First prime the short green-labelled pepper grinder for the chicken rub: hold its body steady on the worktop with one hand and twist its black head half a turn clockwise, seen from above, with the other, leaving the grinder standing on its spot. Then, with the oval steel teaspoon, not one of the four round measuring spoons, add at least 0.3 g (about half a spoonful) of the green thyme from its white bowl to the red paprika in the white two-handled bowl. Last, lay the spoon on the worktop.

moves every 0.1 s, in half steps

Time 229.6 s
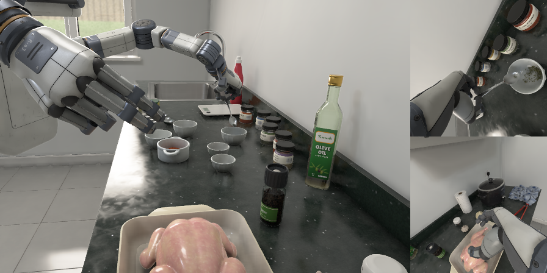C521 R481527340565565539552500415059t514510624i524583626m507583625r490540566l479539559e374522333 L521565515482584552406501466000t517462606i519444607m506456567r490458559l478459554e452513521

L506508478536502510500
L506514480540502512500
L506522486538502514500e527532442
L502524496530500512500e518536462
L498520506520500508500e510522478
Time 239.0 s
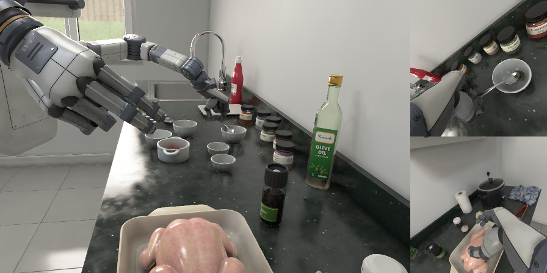C521 R481527340565565539552500415059t514510624i524583626m507583625r490540566l479539559e374522333 L515585519499600507414502449000t517462607i519444607m506456567r490458559l478459554e438525540

hold
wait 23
L500492502
L502484504500502500500
L502472504500504500500
L498466500500508502500
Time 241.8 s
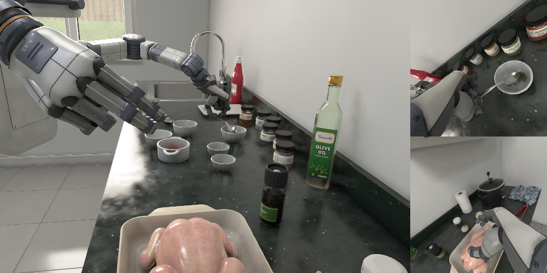C521 R481527340565565539552500415059t514510624i524583626m507583625r490540566l479539559e374522333 L516582520499600507413502451000t518462607i519444607m506456567r490458559l478459554e437525541

L480470482500518504500
L462480464500528504500
L445488449500538506500
L437494437500544508500
L433496431500546510500
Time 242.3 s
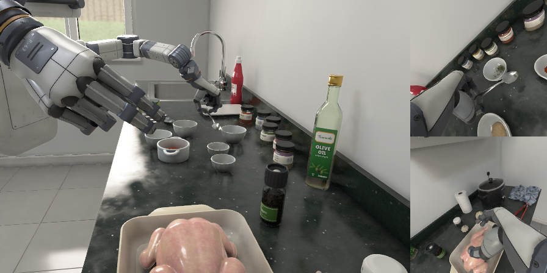C521 R481527340565565539552500415059t514510624i524583626m507583625r490540566l479539559e374522333 L504576509497600508403499477000t518462607i519444607m506456567r490458559l478459554e430525546

L433496433498546510500
L435496435498544510500
L439496439500540508500
L455498457500530506500
L470498472498520504500
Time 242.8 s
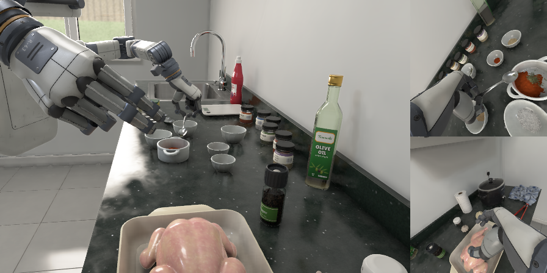C521 R481527340565565539552500415059t514510624i524583626m507583625r490540566l479539559e374522333 L488575493493599511401492515000t518462607i519444607m506456567r490458559l478459554e427526548

L486498486498510504500
hold
hold
hold
hold
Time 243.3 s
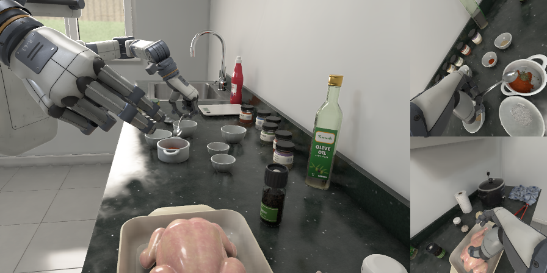C521 R481527340565565539552500415059t514510624i524583626m507583625r490540566l479539559e374522333 L486575491492599511402490519000t518462607i519444607m506456567r490458559l478459554e427526548

hold
hold
hold
hold
hold
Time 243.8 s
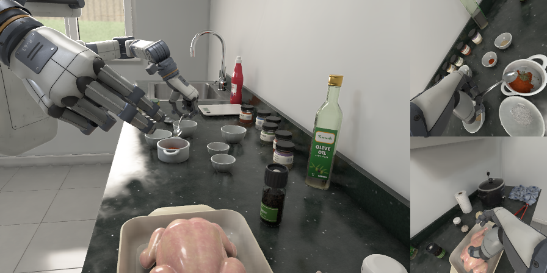C521 R481527340565565539552500415059t514510624i524583626m507583625r490540566l479539559e374522333 L486575491492599511402490519000t518462607i519444607m506456567r490458559l478459554e427526548

hold
hold
hold
hold
hold
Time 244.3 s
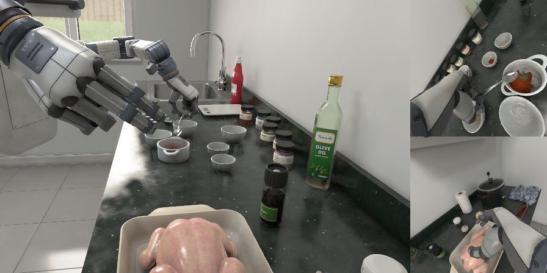C521 R481527340565565539552500415059t514510624i524583626m507583625r490540566l479539559e374522333 L486575491492599511402490519000t518462607i519444607m506456567r490458559l478459554e427526548

hold
hold
hold
hold
hold
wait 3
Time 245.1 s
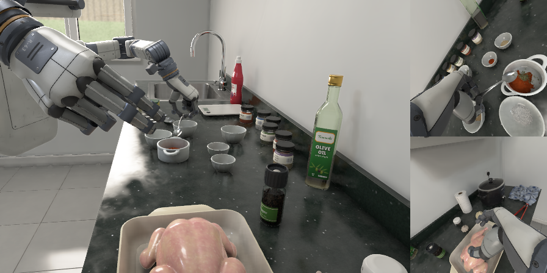C521 R481527340565565539552500415059t514510624i524583626m507583625r490540566l479539559e374522333 L486575491492599511402490519000t518462607i519444607m506456567r490458559l478459554e427526548

hold
hold
hold
hold
hold
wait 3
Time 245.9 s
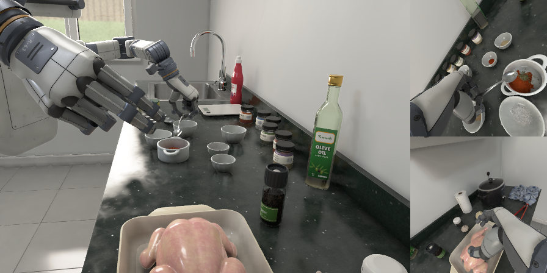C521 R481527340565565539552500415059t514510624i524583626m507583625r490540566l479539559e374522333 L486575491492599511402490519000t518462607i519444607m506456567r490458559l478459554e427526548

L500496496508500498500
L498492492518500496500e524478484
L498486484534500494500
L496480476548500491500
L496478468556500489500
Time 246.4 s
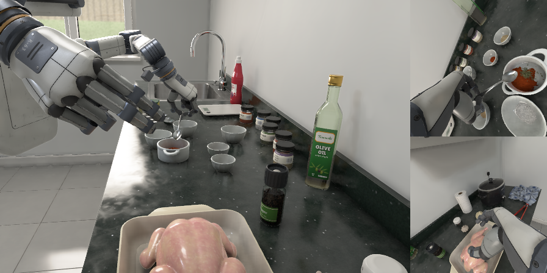C521 R481527340565565539552500415059t514510624i524583626m507583625r490540566l479539559e374522333 L485572489497594534402490517000t518462607i519444607m506456567r490458559l478459554e437519540

L494476462562502487500
L492478458560502487500
L492482458554500489500e559458377
L494486458548500491500e539450372
L493486456548500491500e524454368
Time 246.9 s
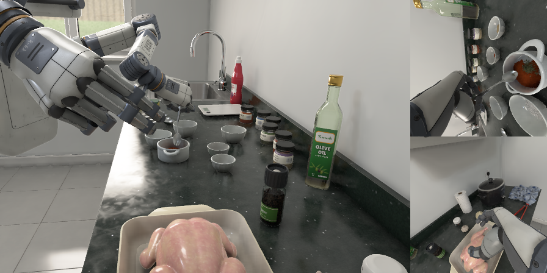C521 R481527340565565539552500415059t514510624i524583626m507583625r490540566l479539559e374522333 L484566480505564577401493513000t518462607i519444607m506456567r490458559l478459554e455507509

L493486456548500491500e512466366
L492488458546502491500e499472372
L494490464538502494500e493488396
L496490472530500494500e491498420
L498492484516500498500e494500458
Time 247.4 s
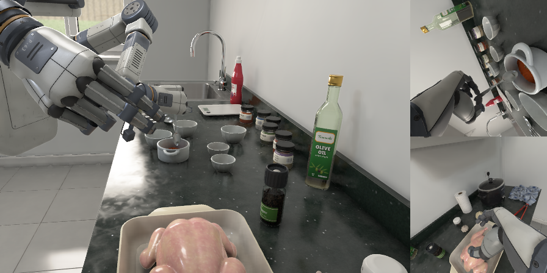C521 R481527340565565539552500415059t514510624i524583626m507583625r490540566l479539559e374522333 L482562470509530595401496510000t518462607i519444607m506456567r490458559l478459554e455502478

L498490498502500500500e494490496
L502486516482500502500e490470538
L506480532466500506500e485456576
L508478540458500508500
L506478540456500509500t500496498i501504498
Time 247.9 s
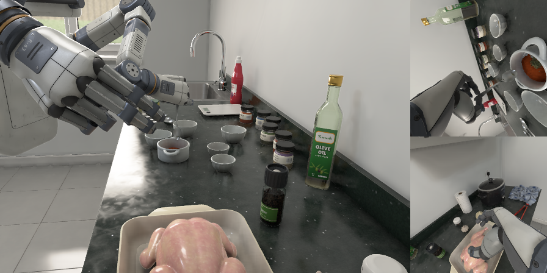C521 R481527340565565539552500415059t514510624i524583626m507583625r490540566l479539559e374522333 L483558475507547588401495511000t518462607i519444607m506456567r490458559l478459554e452494491

L504484532466500506500
L504490520480500504500
L502494508492500502500
hold
L500500500500500500500
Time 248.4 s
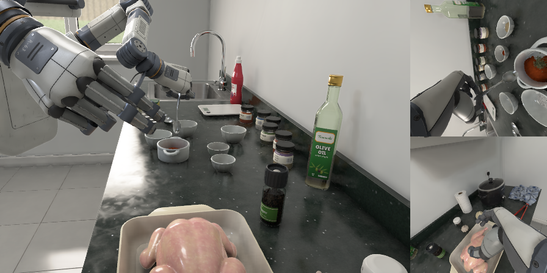C521 R481527340565565539552500415059t514510624i524583626m507583625r490540566l479539559e374522333 L484556480506562578401493513000t518462607i519444607m506456567r490458559l478459554e448492505

hold
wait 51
Lt500496497i500503499
hold
hold
hold
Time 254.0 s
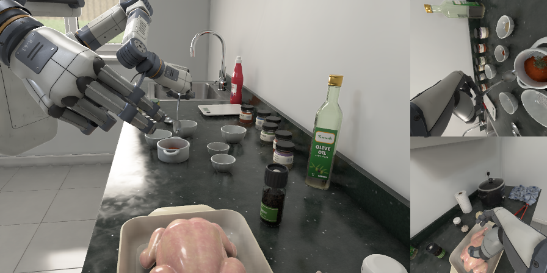C521 R481527340565565539552500415059t514510624i524583626m507583625r490540566l479539559e374522333 L484556480506562578401493512000t518462606i519444607m506456567r490458559l478459554e448492505

hold
hold
Lt501495497i501504498m500500499r500500499l501500499
Lt500494497m500500498r500500498
Li501505498m501500497r500499498l500499498
hold
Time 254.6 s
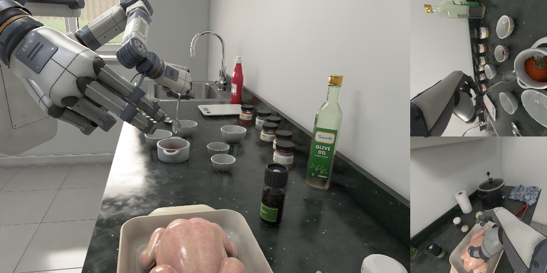C521 R481527340565565539552500415059t514510624i524583626m507583625r490540566l479539559e374522333 L484556480506562578401493513000t518461606i519444607m506456566r490458558l479459553e448492505

hold
Lm500499499r500500498l500500499
hold
hold
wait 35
L510502510496498500500
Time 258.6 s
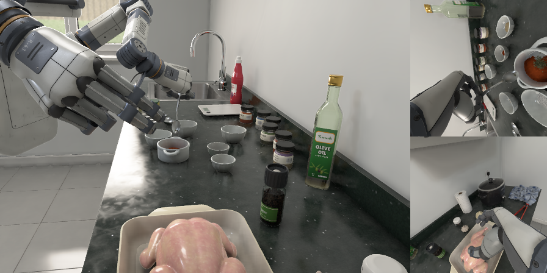C521 R481527340565565539552500415059t514510624i524583626m507583625r490540566l479539559e374522333 L484556480506562578401493513000t518461606i519445608m507455563r490458556l478458551e448492505

L522504524494494500500
L540508542490488500500
L555512557486484500500
L565514567484482500500e495536558
L565514569482482498500e499554560
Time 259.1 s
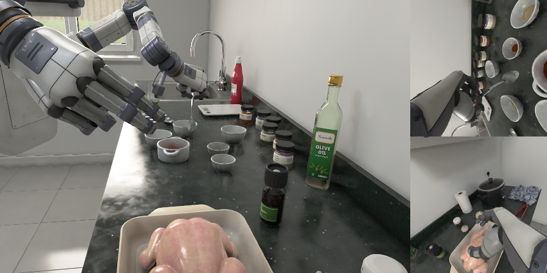C521 R481527340565565539552500415059t514510624i524583626m507583625r490540566l479539559e374522333 L495558492496570571400493501000t518461606i519445608m507455563r490458556l478458551e447498516

L567512571482480498500e499558556
L567512573482480498500e500554542
L567514573484482498500e498538528
L567514573484482498500e502526512
L565512567484482498500
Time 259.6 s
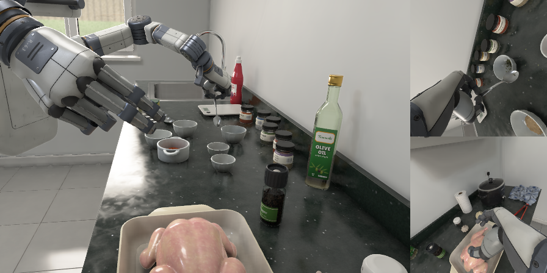C521 R481527340565565539552500415059t514510624i524583626m507583625r490540566l479539559e374522333 L512562509486580558401493485000t518461606i519445608m507455563r490458556l478458551e447510526

L561510561484484498500
L547508545488488498500
L528504528492492498500
L514500510
L504500502
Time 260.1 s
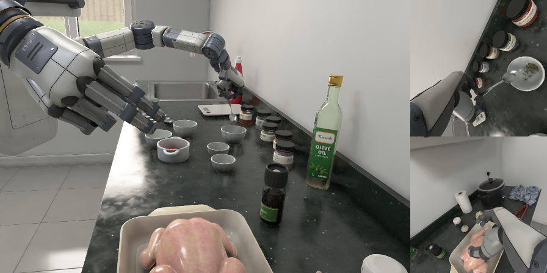C521 R481527340565565539552500415059t514510624i524583626m507583625r490540566l479539559e374522333 L524565522479586547404491474000t518461606i519445608m507455563r490458556l478458551e450513524

hold
hold
hold
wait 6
L496506498506496498500
L490512496512492496500
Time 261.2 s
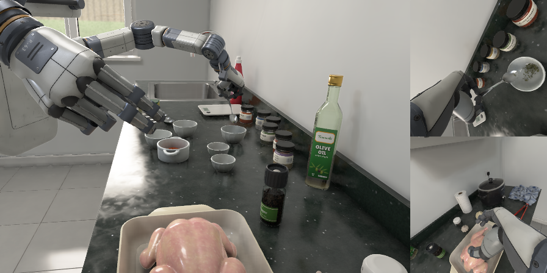C521 R481527340565565539552500415059t514510624i524583626m507583625r490540566l479539559e374522333 L523565522480585548404492473000t518461606i519445608m507455563r490458556l478458551e450513524

L486520494514488498500
L486530494512484502500
L488542494512482506500e522526474
L490546494512482506500e522532472
L494534494510490506500
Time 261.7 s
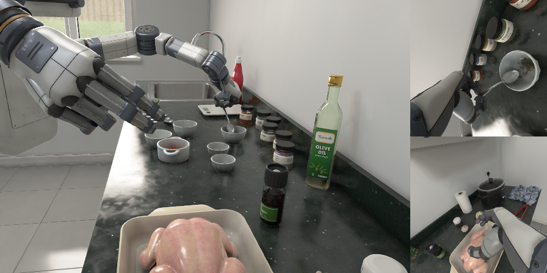C521 R481527340565565539552500415059t514510624i524583626m507583625r490540566l479539559e374522333 L520574520471579554409495459000t518461606i519445608m507455563r490458556l478458551e454518518

L500518494506496504500
L500516498492500496500
L500520502480500488500
L500520502476500486500
L500520498476500488500
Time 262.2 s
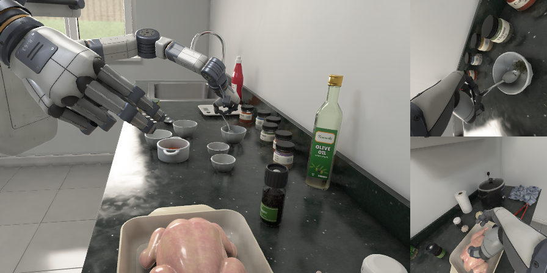C521 R481527340565565539552500415059t514510624i524583626m507583625r490540566l479539559e374522333 L520580520474585546409495458000t518461606i519445608m507455563r490457556l478458551e453520521

L502518494478500488500
L502518494480500490500
L504518494482500490500
L504516494484500490500
L502512496486500492500
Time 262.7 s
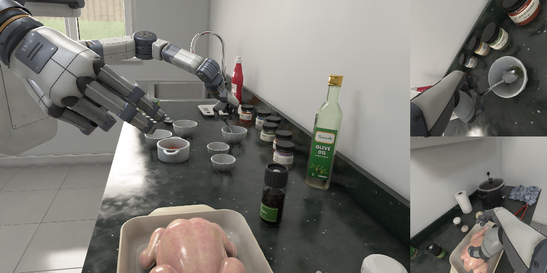C521 R481527340565565539552500415059t514510624i524583626m507583625r490540566l479539559e374522333 L521585517483594530409496459000t518461606i519445608m507455563r490458556l478458551e449522527

L502508496488500494500
L502506498488500494500
L500504498488500494500
L498502502486500492500
L498502504484500490500
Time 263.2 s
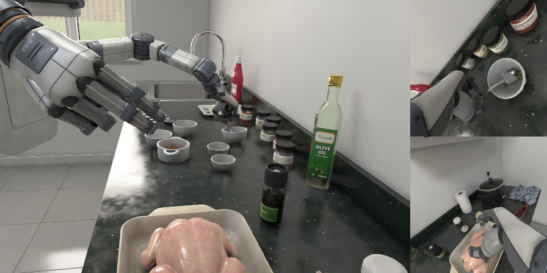C521 R481527340565565539552500415059t514510624i524583626m507583625r490540566l479539559e374522333 L521586516489598518409497459000t518461606i519445608m507455563r490458556l478458551e446523532

L500500504484500492500
L498500506484500492500
L494496512486500492500
L490492518488500494500
L494492512492500496500
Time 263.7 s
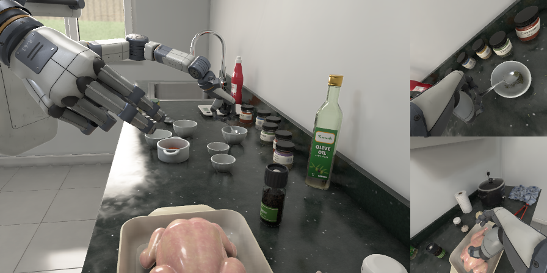C521 R481527340565565539552500415059t514510624i524583626m507583625r490540566l479539559e374522333 L520585518496600504408498460000t518461606i519445608m507455563r490458556l478458551e440525539

L498496504
hold
hold
hold
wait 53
L500496500
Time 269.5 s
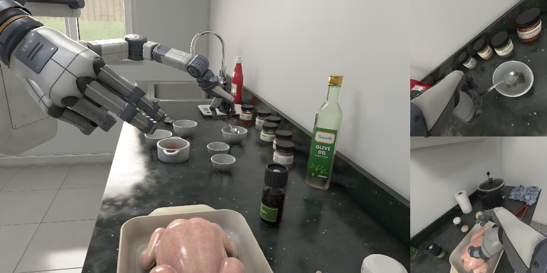C521 R481527340565565539552500415059t514510624i524583626m507583625r490540566l479539559e374522333 L520585519496600503408498460000t518461606i519445608m507455563r490458556l478458551e439525539

L500492502
L498486504500502500500
L494482504498506500500
L488480498498510500500
L482480490498512500500
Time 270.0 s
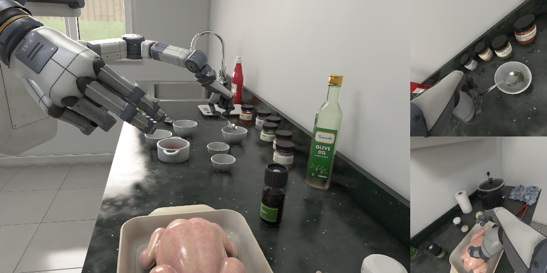C521 R481527340565565539552500415059t514510624i524583626m507583625r490540566l479539559e374522333 L518580519497600502406498465000t518461606i519445608m507455563r490458556l478458551e437525541

L472484480498516502500
L464488472498522504500
L458492462500524506500
L451496457500526506500
L449498455500528506500
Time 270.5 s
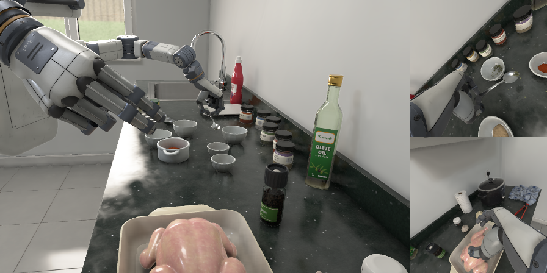C521 R481527340565565539552500415059t514510624i524583626m507583625r490540566l479539559e374522333 L507578510494600503401494486000t518461606i519445608m507455563r490458556l478458551e431525545

L449498455498528506500
L451496457498526506500
L451496455500526508500
L451498457500526506500
L454500459498526506500
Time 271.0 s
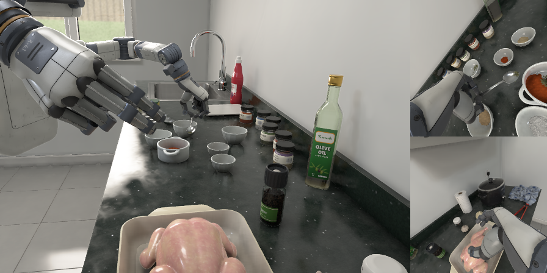C521 R481527340565565539552500415059t514510624i524583626m507583625r490540566l479539559e374522333 L493577498490599506401489511000t518461606i519445608m507455563r490458556l478458551e427527548

L462498464498522506500
L468498470500518504500
L478500480500512502500
L486500488500506502500
hold
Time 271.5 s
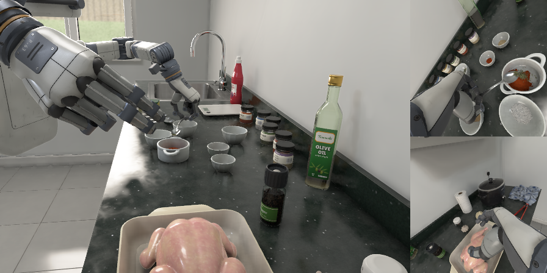C521 R481527340565565539552500415059t514510624i524583626m507583625r490540566l479539559e374522333 L486577492488599507404487523000t518461606i519445608m507455563r490458556l478458551e426527548

hold
L500500500498500502500
hold
L502500500500500500500
L502498500502500498500
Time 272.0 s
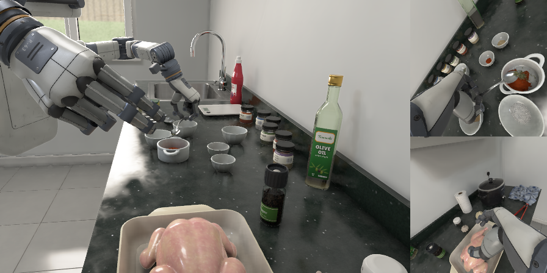C521 R481527340565565539552500415059t514510624i524583626m507583625r490540566l479539559e374522333 L486577492487599507404486523000t518461606i519445608m507455563r490458556l478458551e426527548

L500494496508500498500
L498488492518500496500e522482486
L498480484534500494500e546464467
L496474476548500491500e567458447
L494474468560502489500e583450421
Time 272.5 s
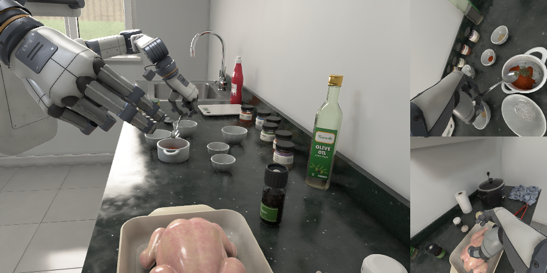C521 R481527340565565539552500415059t514510624i524583626m507583625r490540566l479539559e374522333 L486573489492595531403486520000t518461606i519445608m507455563r490458556l478458551e436520541

L494474462566502487500
L494476460564500487500
L491482456558500489500e563454375
L491484456552500491500e544452367
L493484456550500491500e526452366
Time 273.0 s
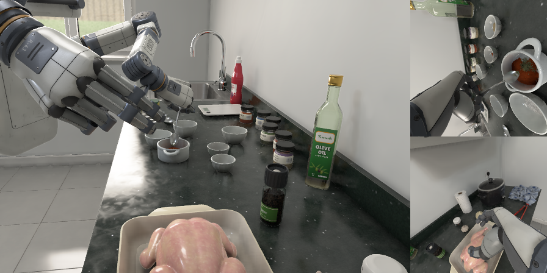C521 R481527340565565539552500415059t514510624i524583626m507583625r490540566l479539559e374522333 L484566479501561580401487511000t518461606i519445608m507455563r490458556l478458551e455507509

L493486456548502491500e512464366
L492486458546502491500e498472368
L492488462540500492500e491484384
L494490468534500494500e491500412
L496492480520502496500
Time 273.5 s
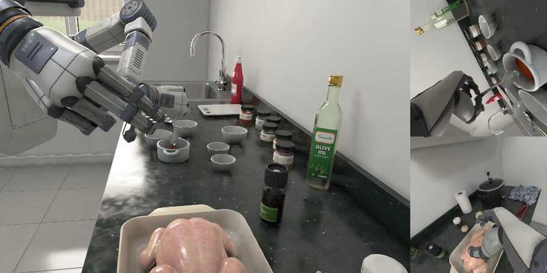C521 R481527340565565539552500415059t514510624i524583626m507583625r490540566l479539559e374522333 L482561470505526596401491507000t518461606i519445608m507455563r490458556l478458551e455501478

L500492496504502500500
L504486516484500504500
L506480530468500506500e487458572
L506478540458500508500e475448594
L506478542456498509500e471460606
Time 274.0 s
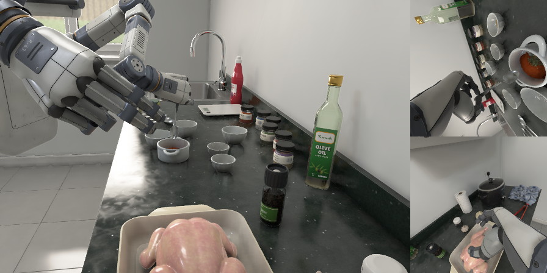C521 R481527340565565539552500415059t514510624i524583626m507583625r490540566l479539559e374522333 L483557476503548588401489510000t518461606i519445608m507455563r490457556l478458551e452494489

L506482532466498506500
L504488518478500504500
L502494508
L500498502498500500500
hold
hold
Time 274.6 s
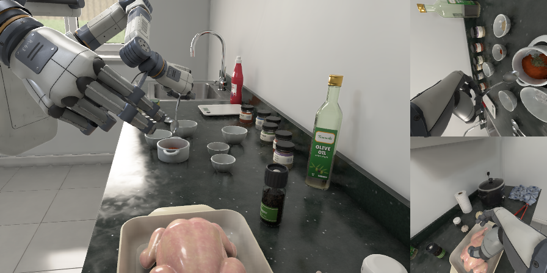C521 R481527340565565539552500415059t514510624i524583626m507583625r490540566l479539559e374522333 L484556479502560580401488512000t518461606i519445608m507455563r490458556l478458551e448491503

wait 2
L502504492494500500500
L502508480486500500500
L504516462476500500500
L507522446466500502500
L509528432454500503500
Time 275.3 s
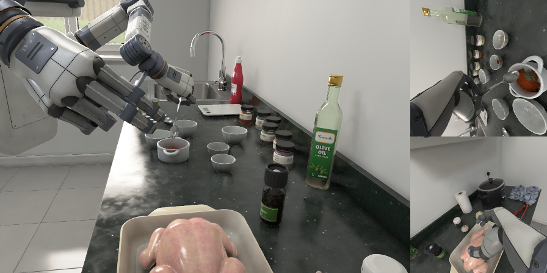C521 R481527340565565539552500415059t514510624i524583626m507583625r490540566l479539559e374522333 L485559471501573568402489514000t518461606i519445608m507455563r490457556l478458551e449493503

L509532422448500503500
L509532420446500501500
L509534420446500501500
L509536422446500503500
L509536424448500503500
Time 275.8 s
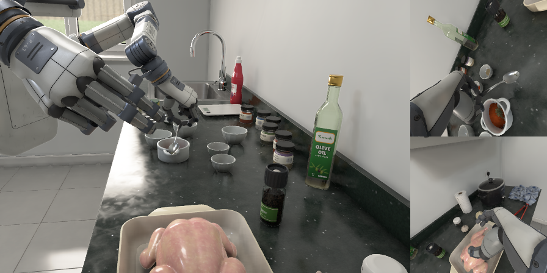C521 R481527340565565539552500415059t514510624i524583626m507583625r490540566l479539559e374522333 L487569448499597525402494518000t518461606i519445608m507455563r490457556l478458551e453501506

L509540426450500501500e514536506
L507542434454500501500
L505548450464500500500
L504554466474500500500
L502560482486500500500
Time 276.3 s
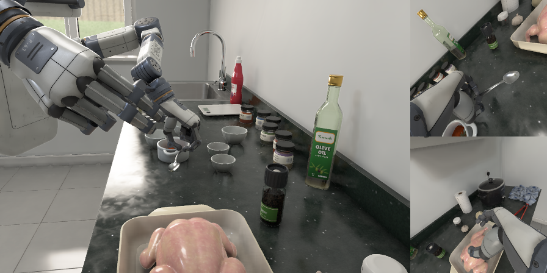C521 R481527340565565539552500415059t514510624i524583626m507583625r490540566l479539559e374522333 L488580431498599490402500519000t518461606i519445608m507455563r490457556l478458551e457512506

L502562494
L500556498
L498548500
L498538502
L500528502
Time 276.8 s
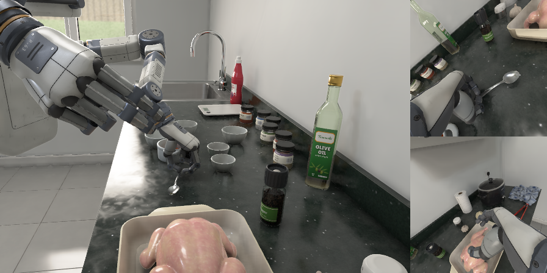C521 R481527340565565539552500415059t514510624i524583626m507583625r490540566l479539559e374522333 L488596429497599486402500519000t518461606i519445608m507455563r490457556l478458551e460521504

L500520500
L500516500
L500510500
L500506500
hold
